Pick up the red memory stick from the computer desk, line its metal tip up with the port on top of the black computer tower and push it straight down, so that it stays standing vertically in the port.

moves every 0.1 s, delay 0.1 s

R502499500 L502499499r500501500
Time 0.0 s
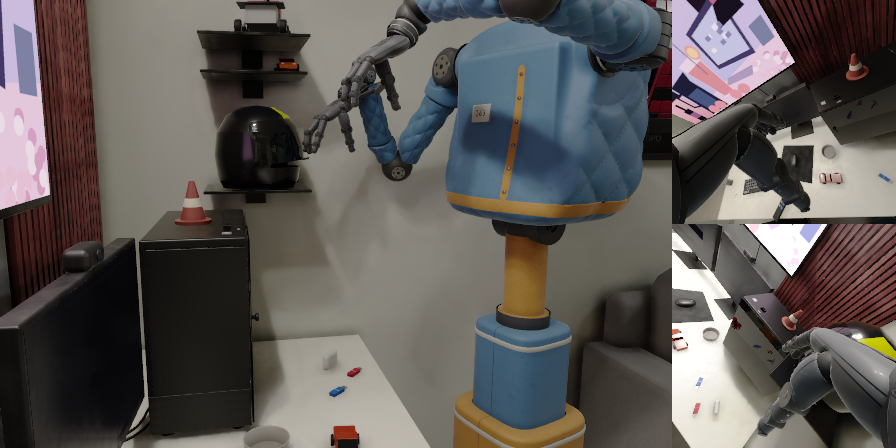C509 R499507603500600500413500452096t517487622i529606624m506607625r482607621e548520650 L519483522500600500587500548096t517513622i529394624m506393625r482393621e577444465

R503502502e505499506 L502501503500501500500t500495502i499506501m500506500r501506500e500497501
R504508505e513498517 L501506507500503500500t500489502i499511501m500512500r501512500e499493503
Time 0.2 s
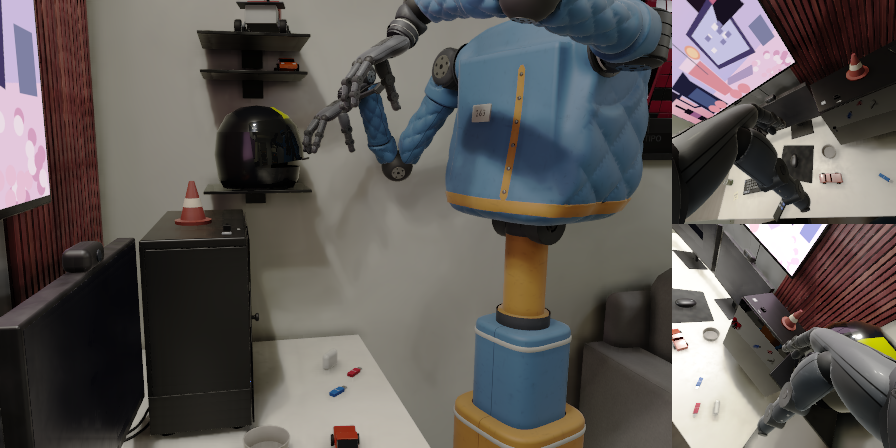C509 R499507604501600500413500452096t517487622i529606623m506607625r482607621e549520651 L519484523501600500588499548096t517512622i529396624m506394625r482395621e577444465

R507518512e527496530 L500513516500507500500i499511501m500512500r501512500e497497506
R510528518e542493540 L500522525500511500500t500489500i499512500m500512500r501512500e493508510
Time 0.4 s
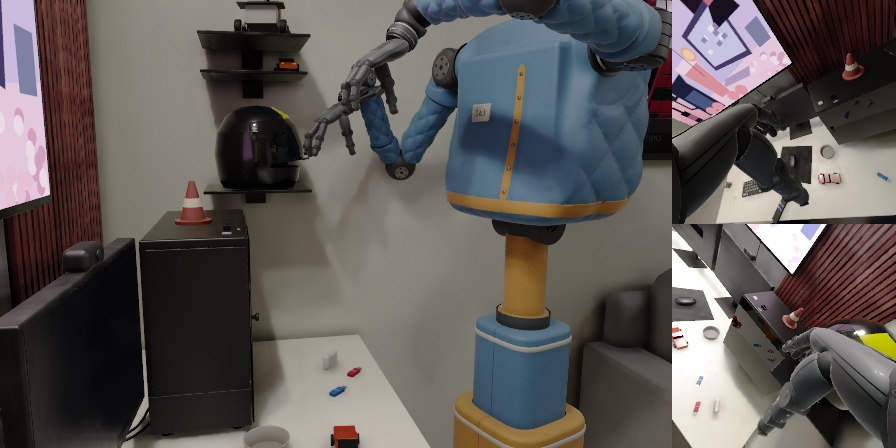C509 R499510604501600500413501451096t517487622i529606623m506607625r482607621e552520655 L519487525501600500590499544083t517503624i528405625m506403625r483404621e576443466

R501497501 L503494498500498500500t500490500i499512500m500512500r501512500e501501498
Lt500490500i499511500m500512500r501512500e506494492
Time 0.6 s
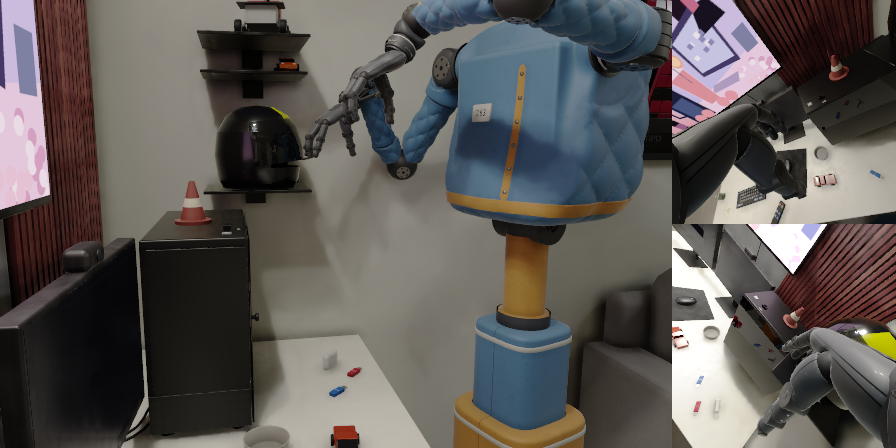C509 R499509605500600500413500452096t517487622i529606623m506607625r482607621e552520655 L519487527501600500590499543070t517497624i527412625m506410625r484411621e576443467

R501499500 L502491492t500489500i499511500m500512500r501512500
Lt500490500i500505500m500505500r500505500
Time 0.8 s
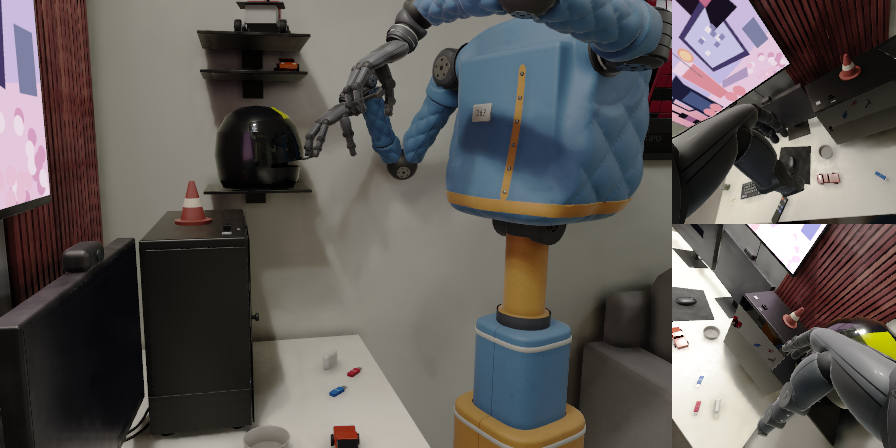C509 R500509605500600500412500452096t517487622i529606623m506607625r482607621e552520655 L519485525501600500589499545057t517492624i527418625m506418625r484418621e577442466

Lt500492500i500505500m500505500r500504500
L500499501i500504499
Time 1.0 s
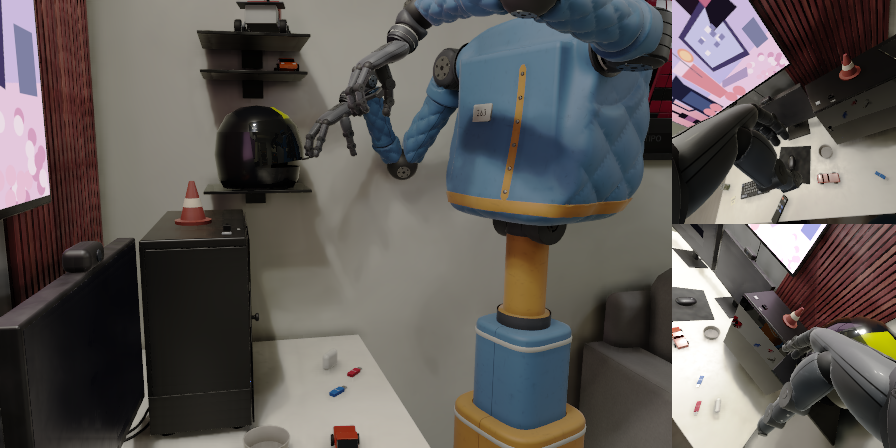C509 R500509605500600500412500452096t517487622i529606623m506607625r482607621e552520655 L519485525501600500589499545048t517486624i526421625m506420625r485421621e577442466

Lt501483497i499513498m500508498
Lt500500499i500501500m500501500r500501500
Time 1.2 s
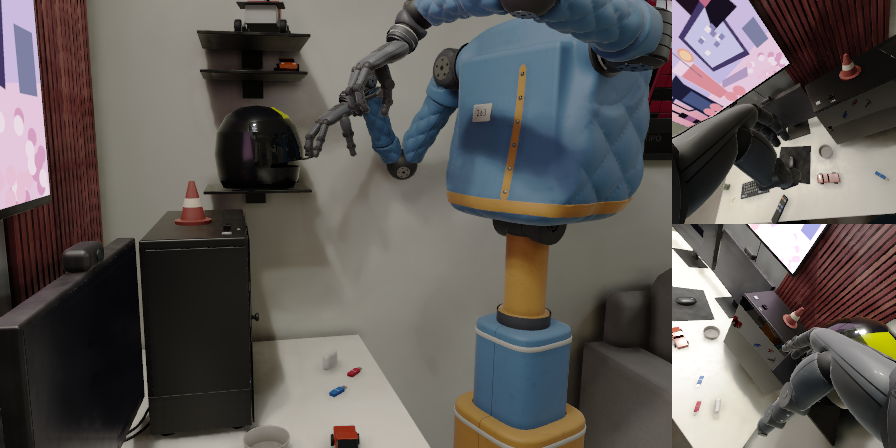C509 R499509604500600500412500452096t517487622i529606623m506607625r482607621e552520655 L519485525501600500589499545040t517481624i526426624m506424624r485422621e577442466

R503500499499497501500t500505501i499495501m500494500r500495500e502498503 L501500502t500502500i500497501
R506501494499491501500t500511502i499489501m500489500r501489500e503494512 L501503506500502500500
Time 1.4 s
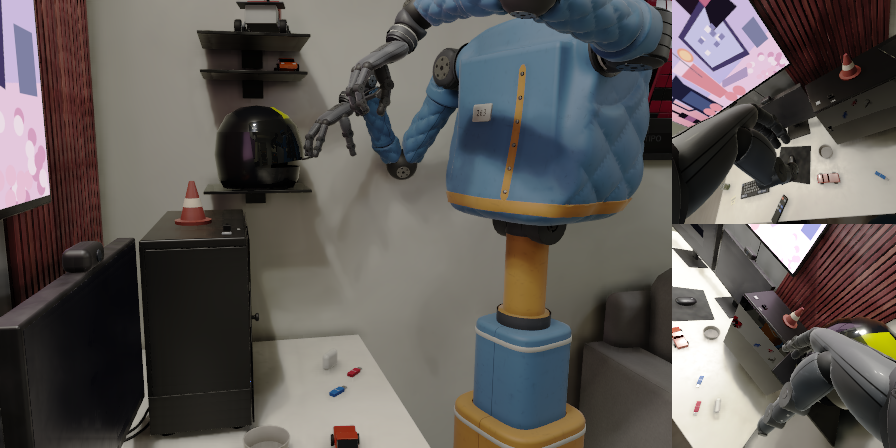C509 R499509603500600499413500450096t517488622i529605624m506606625r482606621e552520655 L519486524501600500589499545039t517480623i526426625m506424624r485422621e576442466

R509509494499488502500i499489501m500488500r501488500e510491521 L501507512500504501500
R503498504499500500500t500512500i499488500m500488500r501489500 L504496505499499500500
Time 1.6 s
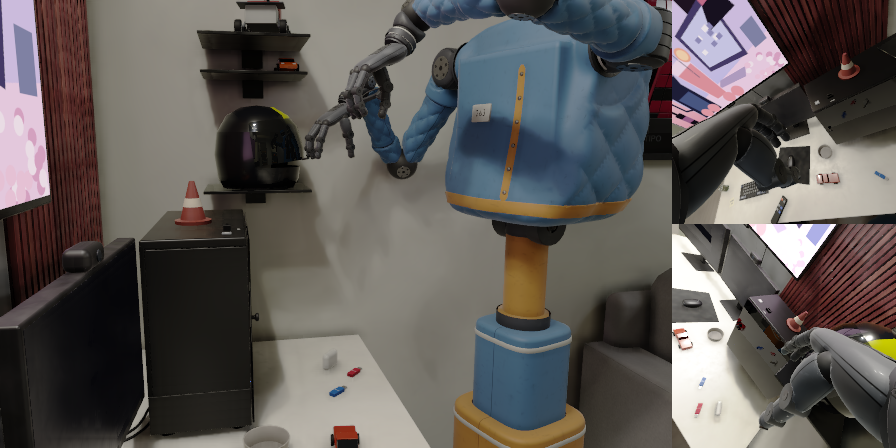C509 R499510602500600500414500448087t517495624i528597625m506599625r483599621e552519656 L518487525501600501590499543043t517483623i526424625m506423625r485422621e576443466

R503500504t500511500i499488500m500488500r501488500
Rt500510500i499489500m500488500r501488500 L501496502500499500500
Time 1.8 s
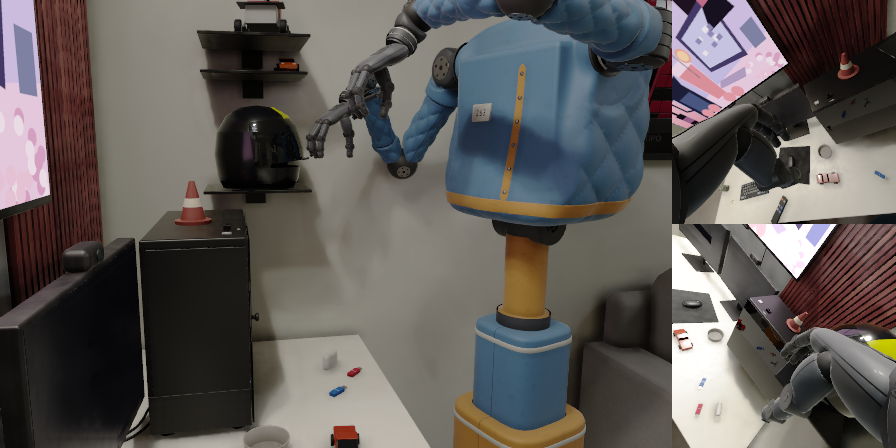C509 R500509602500600499415499448069t517503624i527589625m506590625r484590621e553519656 L519486524501600500589499545043t517483624i526423625m506423625r485423621e576442466

Rt500512500i499489500m500488500r501488500
Rt500512500i499488500m500488500r501488500
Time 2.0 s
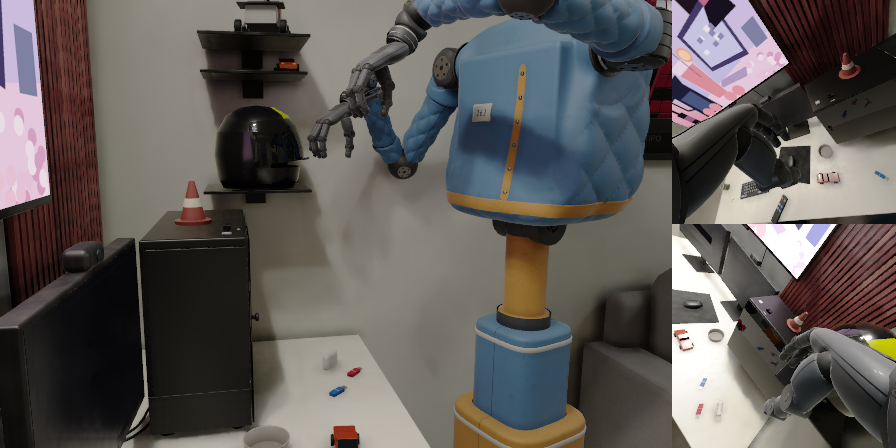C509 R500509602500600499414500448057t517509624i527582625m506583625r484583621e553520656 L519486524501600500589499545043t517483624i526423625m506423625r485423621e576443466

Rt500510500i499494500m500493500r501494500
Rt500508500i500495500m500495500r500495500e498503492
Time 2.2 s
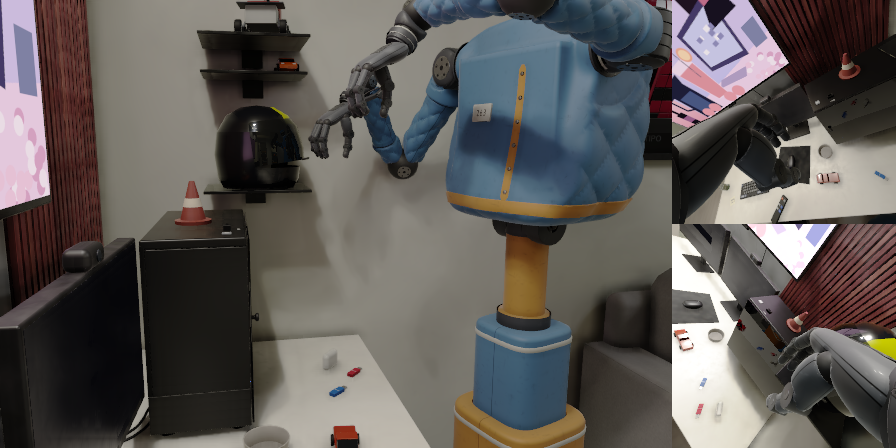C509 R500510602500600499415500448045t517515624i526576625m506577625r485577621e553520656 L519486524501600500589499545043t517483624i526423625m506423625r485423621e576443466

Rt500502500i500497500m500497500r500497500e498506487
Rt500503500e497506487
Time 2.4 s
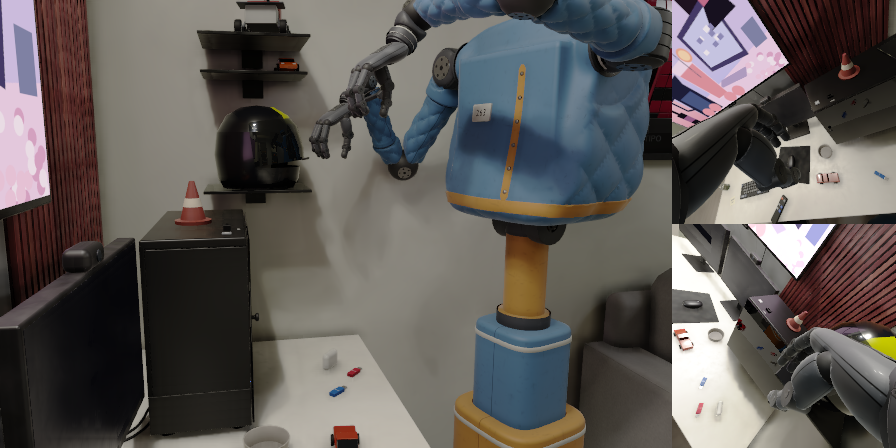C509 R500510604500600498414499448038t517520624i526574625m506574625r485575621e553521653 L519486526501600500589499545043t517483624i526423625m506423625r485423621e576442466

Rt500502499i500497499r500498500
R501498497t500504499m500498499 L501499496
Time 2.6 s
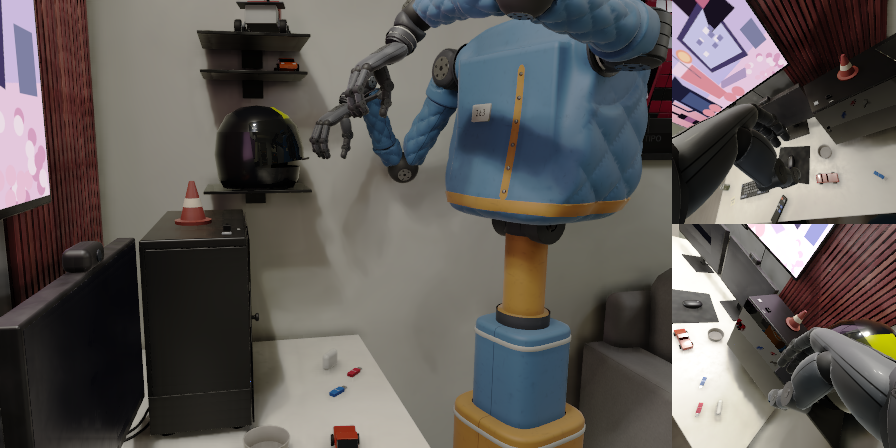C509 R500510604500600498414499448036t517520624i526573625m506573625r485573621e553522652 L519486526501600500589499545043t517483624i526423625m506423625r485423621e576443466

Ri500498500m500498500
hold
